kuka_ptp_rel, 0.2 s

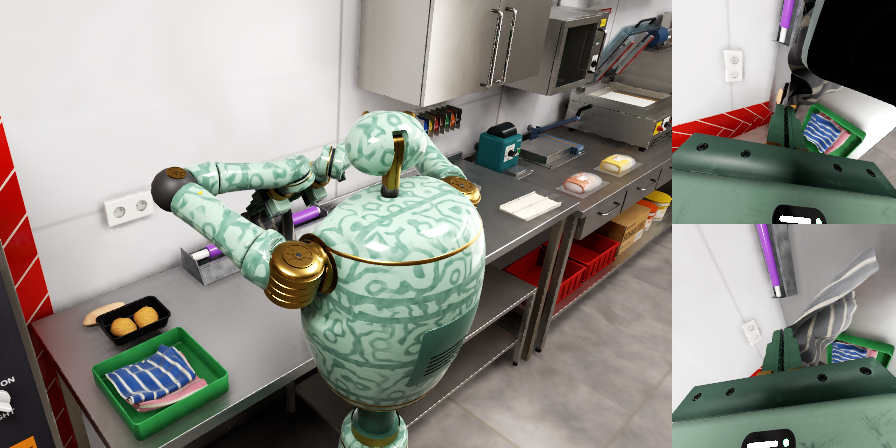R joints 107 28 -93 130 93 -107 44, 424 -54 433, 71 10 -70, -70 -1 -71, 4. L joints 109 20 -94 124 -161 126 150, 425 64 434, 71 14 -69, -70 -1 -71, 2. Torso joints 585. Base. Camera -670 773 1105, 65 -59 -48, -66 -75 3

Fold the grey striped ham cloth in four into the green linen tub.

R: PTP_REL {A1 -0.02, A2 0.13, A3 0.01, A4 0.09, A5 -0.03, A6 0.03, A7 -0.04}
R: GRIP(4.6)
L: PTP_REL {A1 0.11, A2 -0.23, A3 0.00, A4 -0.24, A5 0.16, A6 0.11, A7 -0.16}
L: GRIP(0.9)
